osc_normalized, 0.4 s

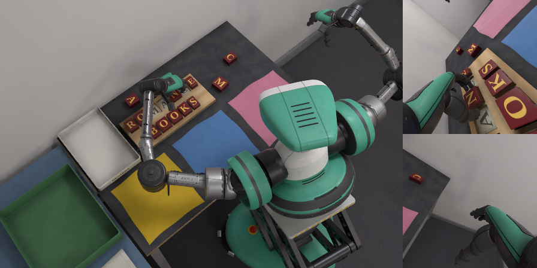R 495 -348 179, 0 0 -100, 100 0 0, 96, tips 15 -12 123, 21 106 124, 4 106 125, -13 107 122, -28 104 102. L 607 239 38, 18 4 -98, -21 98 0, 53, tips 15 -12 124, 24 -81 125, 7 -81 125, -10 -40 66, -22 -39 59. Base. Camera -265 517 1520, 40 -18 -90, -47 -88 -4

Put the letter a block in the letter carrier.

[0.000, 0.000, 0.000, 0.000, 0.000, 0.000, -1.00, 0.000, 0.000, 0.000, 0.000, 0.000, 0.000, 0.000, 0.000, 0.000, 0.000, 0.000, 0.000, 0.000, 0.000, 0.000, -0.002, -0.007, 0.127, 0.000, 0.000, 0.000, -0.11, 0.000, 0.000, 0.000, 0.000, 0.000, 0.000, 0.000, 0.000, 0.000, 0.000, 0.000, 0.000, 0.000, 0.000, 0.000, 0.000, 0.000, 0.000]
